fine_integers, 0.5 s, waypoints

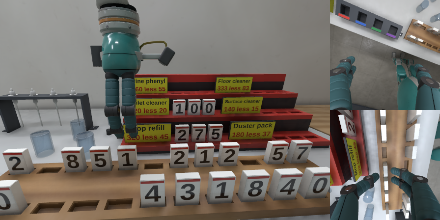R 450 -60 106, -4 0 -100, -95 30 4, 25, tips 0 -21 145, 12 21 147, -12 21 147. L 361 320 295, 1 0 -100, 0 -100 0, 126, tips 0 75 145, 12 -74 147, -12 -74 147. Base. Head -21 18. Camera 195 -33 214, 89 -34 -31, -36 -93 0
44980,-5986,10642,18474,-25040,-374,2513,0,-2141,14540,1151,2068,14698,-1152,2096,14715,36108,32047,29518,-31395,-3,-82,12610,0,7514,14544,1151,-7408,14653,-1152,-7408,14653,0,0,0,-3670,3137

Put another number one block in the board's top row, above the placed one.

44725,-5271,8199,18498,-25063,-443,2562,0,-2153,14538,1151,2079,14693,-1152,2192,14716,36124,32005,29512,-31393,-1,-73,12610,0,7515,14544,1152,-7408,14653,-1152,-7408,14653,-16,2,0,-3667,3133
